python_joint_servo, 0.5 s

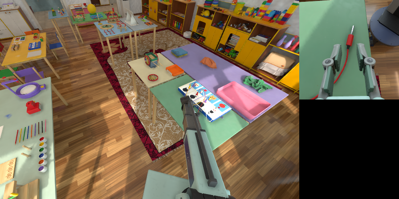R joints -4 71 111 109 -28 -110 -37, 567 -62 73, -55 -48 -68, -66 75 0, 28. Torso joints 696. Base. Camera 31 187 944, 64 15 -75, 22 -98 0
arm.servo_j([-0.073, 1.244, 0.111, 0.109, -0.486, -1.912, -0.653])
arm.gripper.move(0.028)
torso.move(0.696)
base.move(0.000, 0.000, 0.000)

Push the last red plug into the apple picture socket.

arm.servo_j([-0.017, 1.224, 0.113, 0.111, -0.401, -1.909, -0.541])
base.move(0.000, 0.000, -0.001)
